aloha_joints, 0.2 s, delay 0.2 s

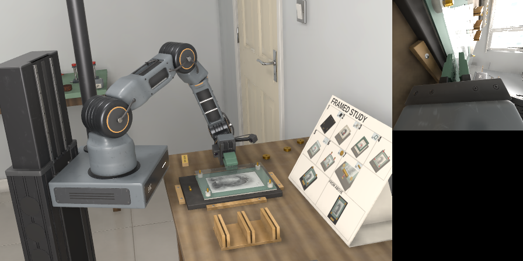R joints -54 61 95 -51 84 -109, 387 208 43, 32 -88 -35, 12 -33 94, 9. Torso joints 539. Base. Camera 610 -1325 711, -20 92 -33, 98 19 -8
[-0.950, 1.069, 1.658, -0.888, 1.464, -1.911, 0.10, 0.539, 0.000, 0.000, 0.000]

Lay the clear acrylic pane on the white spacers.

[-0.956, 1.013, 1.681, -0.861, 1.440, -1.935, 0.10, 0.539, 0.000, 0.000, 0.000]
